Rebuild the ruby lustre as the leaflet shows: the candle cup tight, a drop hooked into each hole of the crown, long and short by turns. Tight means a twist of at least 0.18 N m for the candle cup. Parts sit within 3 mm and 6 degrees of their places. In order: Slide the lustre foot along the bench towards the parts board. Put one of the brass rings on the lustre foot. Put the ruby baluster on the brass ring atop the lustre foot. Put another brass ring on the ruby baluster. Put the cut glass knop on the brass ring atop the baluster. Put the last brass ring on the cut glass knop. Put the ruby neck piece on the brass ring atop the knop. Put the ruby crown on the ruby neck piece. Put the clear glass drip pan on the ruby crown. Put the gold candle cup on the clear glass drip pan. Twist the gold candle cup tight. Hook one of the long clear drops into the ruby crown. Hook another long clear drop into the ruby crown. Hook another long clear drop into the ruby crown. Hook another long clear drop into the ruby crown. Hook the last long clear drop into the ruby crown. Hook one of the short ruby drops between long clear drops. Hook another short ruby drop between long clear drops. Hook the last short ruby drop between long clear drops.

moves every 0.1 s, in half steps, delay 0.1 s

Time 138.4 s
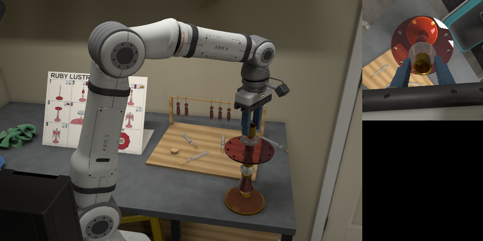C529 R545628467499600499444499417040e463552420

R500500497502392499500
R500500497500410500500
R499500496500434500500
R500502497500464500500
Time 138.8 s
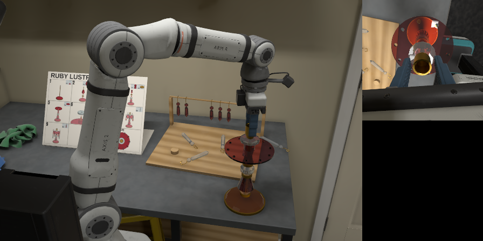C529 R545628468500600499511499401040e463552420

hold
R499502498500498500500
hold
R499502496500500500460
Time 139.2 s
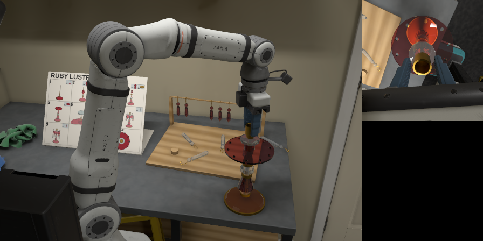C529 R545628468500600499522499402040e463552420

hold
hold
hold
R501500494500504500500
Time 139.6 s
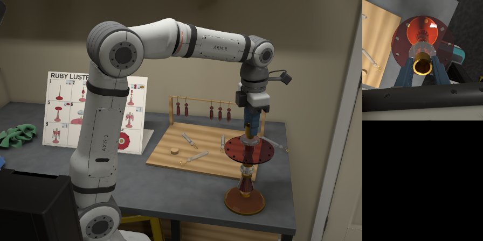C529 R545628468500600499522499402030e463552420

R499500496500522500500
R499500496501544502500
R499500496501572502500
R499500496500594500500
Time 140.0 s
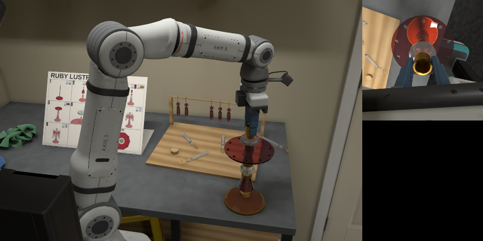C529 R545628468500600499501499400030e463552420

R499500496498606501500
R499500496500608503500
R499500496501608502500
R499500496500608503500
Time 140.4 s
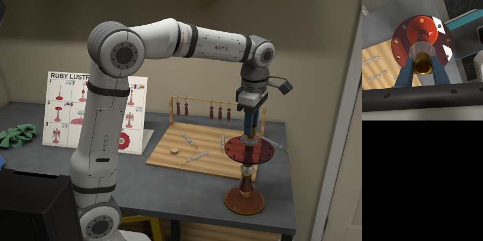C529 R545628468499600500432499426030e463552420

R499500496498608501500
R499500496498606501500
R499500496500606503500
R499500496500608503500
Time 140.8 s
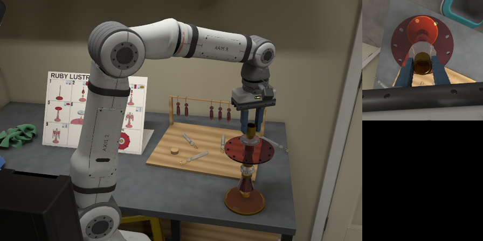C529 R545628468499600500400499494030e463552420

R499500496500608503500
R499500496501608502500
R499500496501608502500
R499500496501608502500
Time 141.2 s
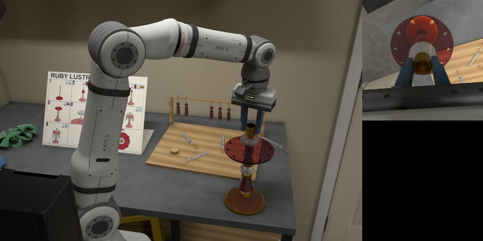C529 R545628468499600500424499565030e463552420

R499500496501606502500
R499500496503606503500
R497500497503608503500
R497500497501604502500
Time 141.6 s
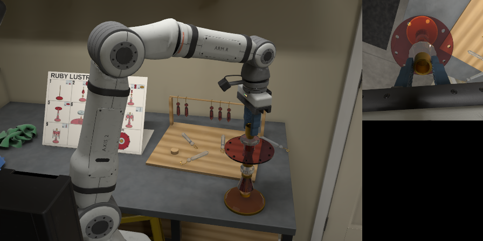C529 R545628468499600501480499598030e463552420

R499500496503578500500
R499500496503552500500
R497500497503538500500
R497500497502536499500
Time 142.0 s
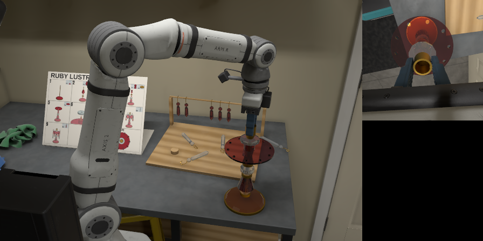C529 R545628468499600501537499593030e463552420

R499500496500536500500
R499500496500536500500
R499500496502536499500
R500500497502534499500
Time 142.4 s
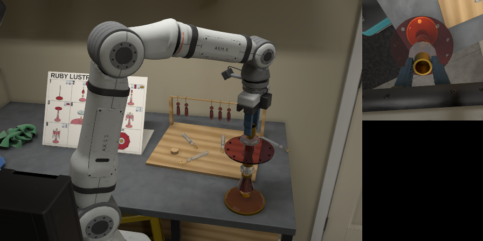C529 R545628468499600501562500578030e463552420

R500500497502534499500
R500500497502536499500
R500500497502536499500
R500500497500540500500
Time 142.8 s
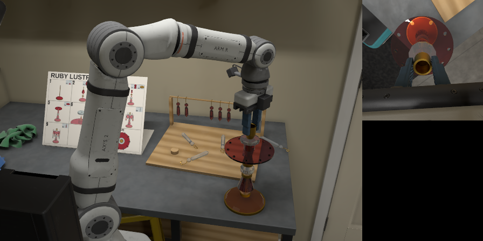C529 R545628468500600501580500560030e463552420

R500500497500562500500
R500500497502590499500
R500500497500604500500
R500500497500606500500
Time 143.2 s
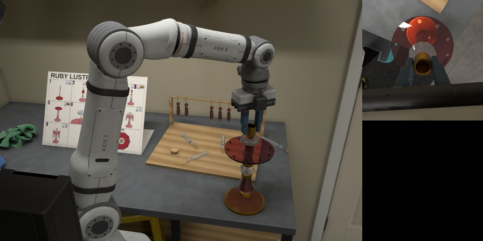C529 R545628468500600501599500513030e463552420

R500500497500606500500
R500500497500604500500
R500500497500586500500
R500500497500564500500
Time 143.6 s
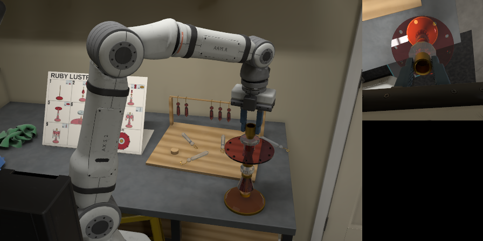C529 R545628468500600500582500443030e463552420

R500498497500536500500
hold
hold
hold
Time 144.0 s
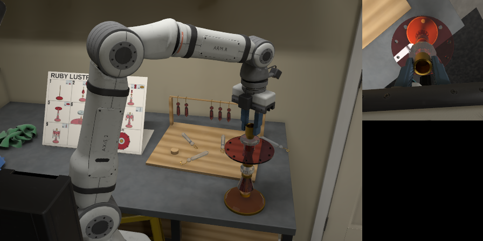C529 R545628468500600500568500426030e463552420

R500498497500500500515
R500498497500500500510
hold
hold
hold
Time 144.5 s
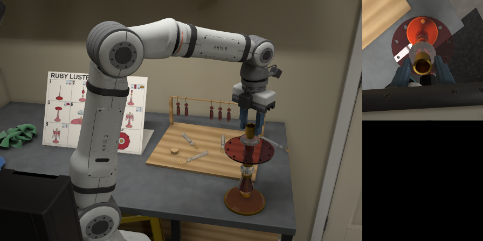C529 R545628468500600500568499426040e463552420

R499504496
R499502496500488500500
R499502496500468500500
R500502497500440500500
R500502497501416502500
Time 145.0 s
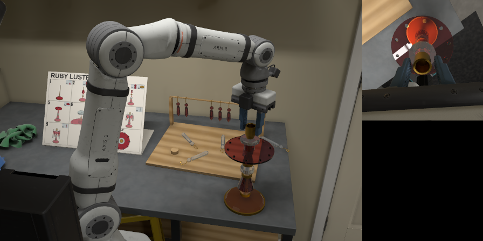C529 R545628468500600500578499437040e463552420

R500502497503400500500
R500500497502394499500
R499500496500392500500
R499502498500392500500
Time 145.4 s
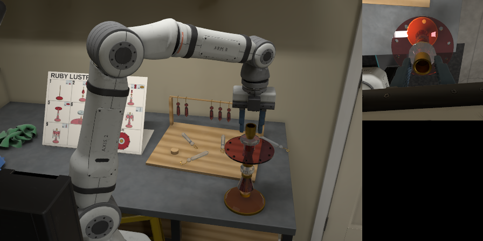C529 R545628468500600501600500503040e463552420

R500502497500392500500
R499502496502392499500
R499500496500394500500
R500502497500394500500
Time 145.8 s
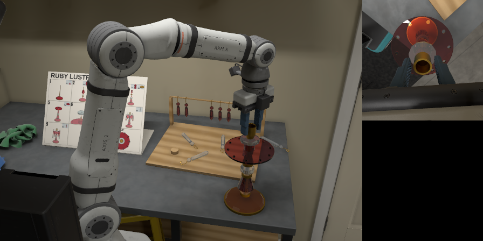C529 R545628468499600501569500572040e463552420

R499502498500392500500
R499502496500392500500
R499500496500394500500
R500500497500394500500
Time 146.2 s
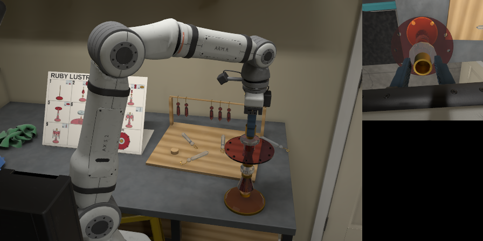C529 R545628467499600500500500600040e463552420

R500502497500392500500
R500502497500392500500
R500502497500394500500
R500502497500394500500
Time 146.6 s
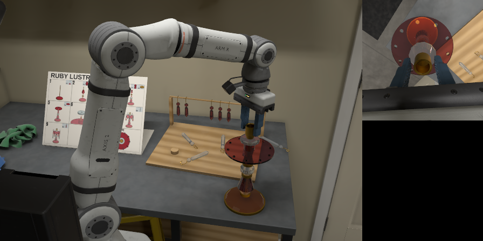C529 R545628468498600500431499572040e464552421

R499502496500392500500
R499500496500392500500
R499500496500392500500
R500502497501394502500
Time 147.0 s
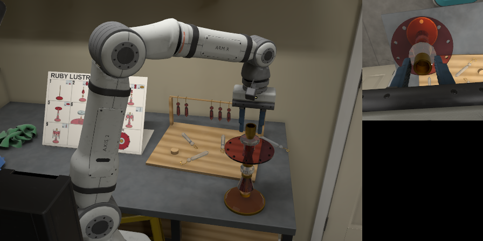C529 R545628467498600499400499504040e464552421

R500502497501394502500
R500502497502392499500
R500500497502392499500
R500500497502394499500
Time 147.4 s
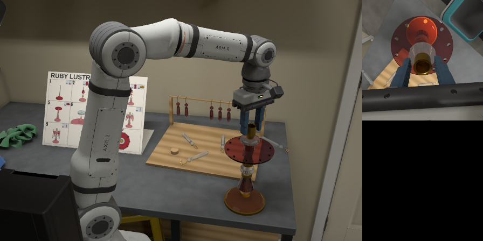C529 R545628467499600499425499433040e463552421

R500502497500394500500
R499502496500392500500
R499500496500404500500
R500500497502424499500
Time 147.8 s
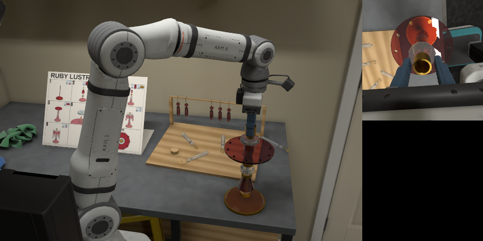C529 R545628467500600499492499400040e463552420

R500502497502452499500
R500502497500478500500
R500502497
hold
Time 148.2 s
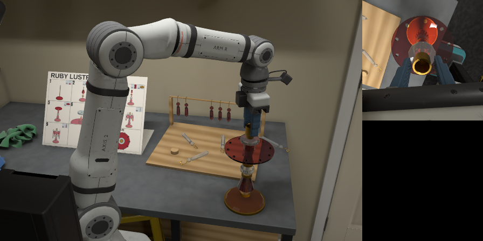C529 R545628467500600499521499402040e463552420

R497500497500500500460
hold
R500502497
hold
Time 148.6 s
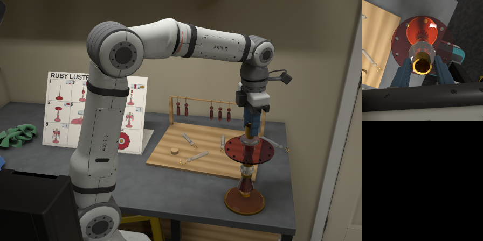C529 R545628468500600499521499402030e463552420

hold
hold
R502502496500514500500
R502502496500536500500
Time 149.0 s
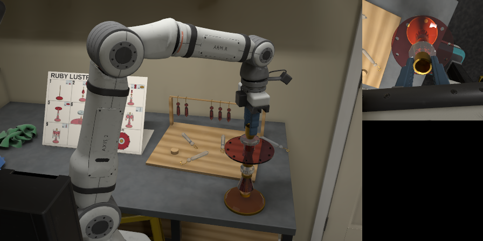C529 R545628468500600499521499402028e463552420

R502502496500564500500
R501502494500590500500
R501502494500608500500
R501502494500614500500
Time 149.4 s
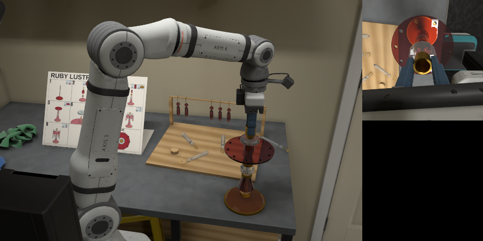C529 R545628468500600499471499404028e463552420

R501502494500616500500
R501502494498616501500
R501502494498616501500
R501502494498616501500
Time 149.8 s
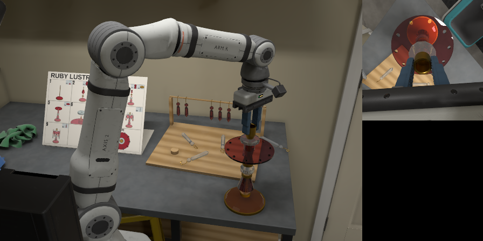C529 R545628468499600499410499456028e463552421

R499502496500616503500
R498502494500616503500
R498502494500616503500
R498502494500616503500
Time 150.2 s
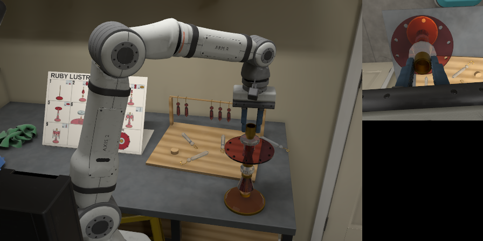C529 R545628468499600499407499536028e463552421

R498502494500616503500
R498502494501616502500
R499502496501616502500
R497502497501616502500
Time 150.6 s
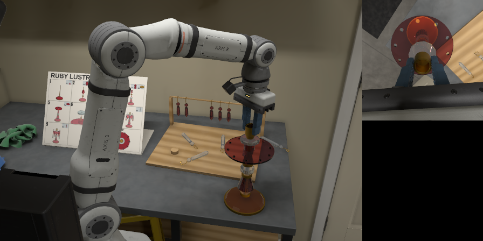C529 R545628468499600500463499593028e463552420

R497500497501616502500
R497500497501614502500
R497500497501614502500
R497500497501616502500
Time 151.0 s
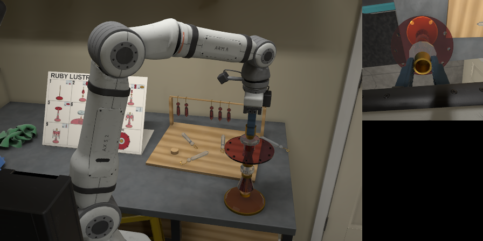C529 R545628468499600500542500591028e463552420

R497500497501616502500
R497500497501614502500
R499500498501614502500
R500500497500616500500
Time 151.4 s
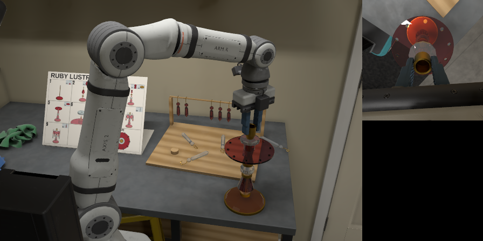C529 R545628468500600501595500531028e463552420

R500500497500616500500
R500500497500614500500
R500500497500602500500
R500500497500580500500
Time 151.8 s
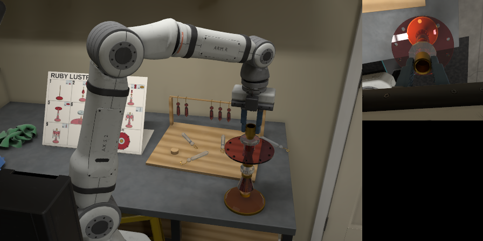C529 R545628468500600500588500452028e463552420

R500500497500552500500
R500500497500524500500
hold
hold
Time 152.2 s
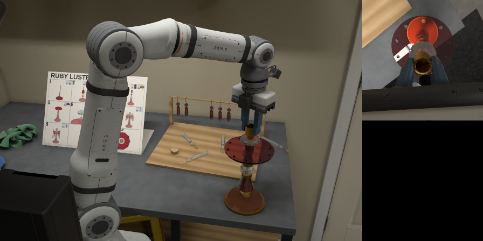C529 R545628468500600500568500427028e463552420

R500500497500500500515
R500500497500500500512
hold
hold
R499502496500496500500
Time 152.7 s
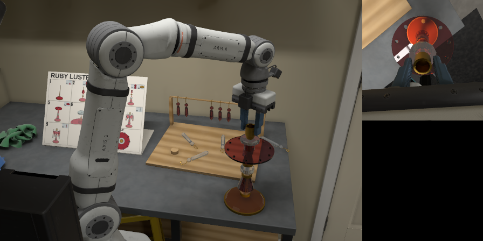C529 R545628468500600500568500427040e463552420

R499502496500478500500
R500502497500452500500
R500502497500422500500
R500502497500400500500
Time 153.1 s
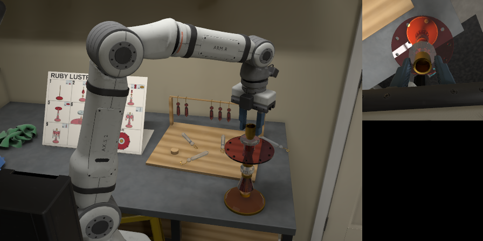C529 R545628468500600500583500444040e463552420

R499500496502388499500
R500500497502386499500
R500502497500386500500
R500502497500386500500
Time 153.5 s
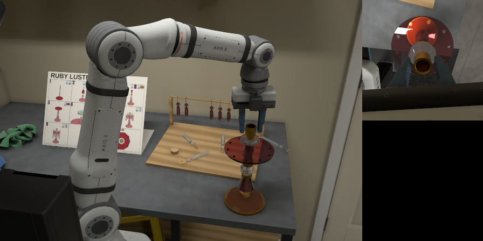C529 R545628468500600501598499520040e463552420

R499502498500384500500
R497500497500384500500
R499502496500386500500
R500502497500386500500
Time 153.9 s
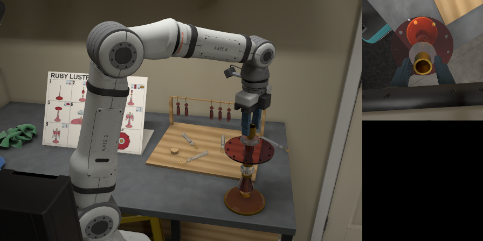C529 R545628468499600501552500585040e463552420

R499500496500386500500
R500500497500384500500
R500502497500386500500
R500502497500386500500
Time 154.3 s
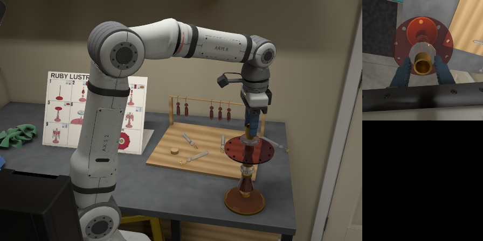C529 R545628468498600500473499596040e463552420

R499502496500386500500
R499502496500384500500
R499502496500384500500
R500500497500386500500
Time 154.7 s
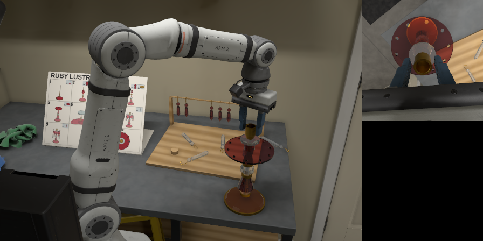C529 R545628467498600499411499546040e464552421

R500500497500386500500
R500502497500386500500
R500502497502386499500
R500502497502386499500
